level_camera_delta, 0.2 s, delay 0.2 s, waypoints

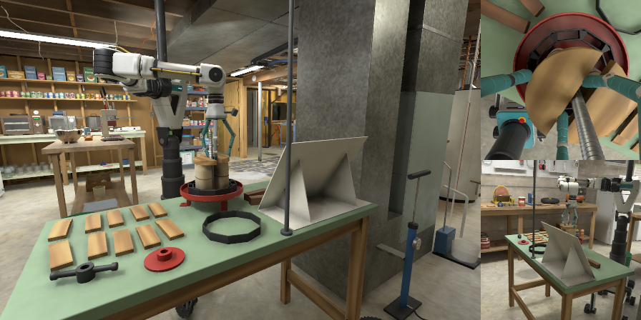R -93 148 914, -1 100 0, -85 -1 -53, 64, tips 0 -47 199, 29 19 199, -28 19 198. Base. Camera 342, 0 18 98, 100 1 0

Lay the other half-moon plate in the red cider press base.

R500502500500500500484t500511499i499492500m500492499 B499500500
